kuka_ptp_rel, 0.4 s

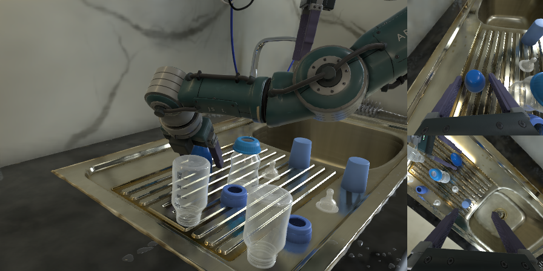R joints 94 4 -77 80 -88 97 41, 342 38 226, 2 12 -99, 58 -81 -8, 80. L joints 36 29 -2 47 68 -86 88, 422 246 20, 23 -65 -73, -94 -33 -1, 65. Torso joints 588. Camera 2 744 297, 61 -72 -33, -75 -66 6

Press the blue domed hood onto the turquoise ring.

L: PTP_REL {A1 0.12, A2 -0.05, A3 -0.06, A4 -0.21, A5 -0.02, A6 -0.01, A7 -0.12}
L: GRIP(60.6)
